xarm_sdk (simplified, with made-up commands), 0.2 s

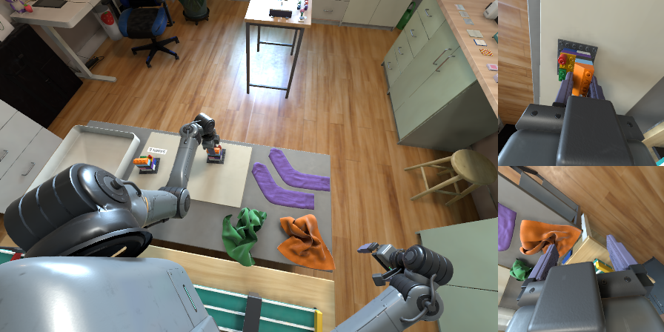R 532 -209 234, 0 0 -100, 0 -100 0, 94. L 352 571 110, 0 1 -100, -66 -75 -1, 30. Base. Head 53 64. Camera 198 51 951, 26 36 -90, 80 -60 0
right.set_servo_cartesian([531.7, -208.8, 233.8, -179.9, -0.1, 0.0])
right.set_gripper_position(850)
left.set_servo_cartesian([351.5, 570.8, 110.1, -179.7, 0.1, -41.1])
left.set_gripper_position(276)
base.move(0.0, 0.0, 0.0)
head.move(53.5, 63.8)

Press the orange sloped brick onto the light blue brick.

right.set_servo_cartesian([530.5, -210.1, 234.2, -180.0, 0.0, 0.0])
left.set_servo_cartesian([351.0, 570.0, 112.1, -180.0, 0.2, -41.2])
left.set_gripper_position(155)
base.move(-0.2, 0.1, 0.0)
